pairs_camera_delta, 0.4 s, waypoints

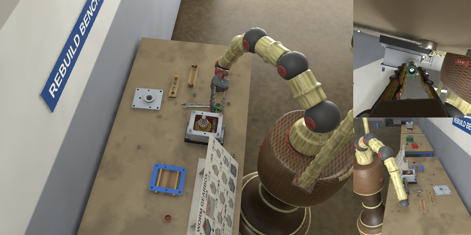R 208 -56 1658, -17 84 -52, 95 27 12, 33. Base. Camera 1465, -4 -53 -85

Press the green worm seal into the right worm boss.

position x=+0 y=+5 z=-3 rotation rx=-2.4 ry=+10.0 rz=-6.1 grip=-32 | base forward=+0 left=+0 turn_left=+0.0
